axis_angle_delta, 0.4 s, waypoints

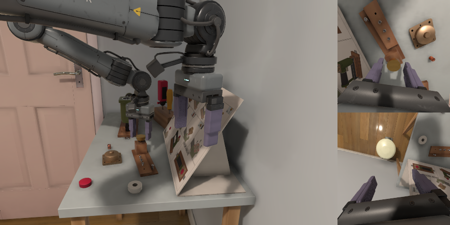R 253 -240 240, 0 0 -100, 0 100 0, 94. L 287 128 78, 0 0 -100, -63 78 0, 54. Base. Camera -11 -576 414, 49 82 -31, 86 -51 2

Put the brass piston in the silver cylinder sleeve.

right position: 0.0 0.0 0.0; rotation: 0.85 -0.53 0.00 0.1
left position: -0.1 0.0 -0.1; rotation: -0.87 0.48 -0.09 0.4; gripper: 2.7
base: 0.0 0.0 0.0
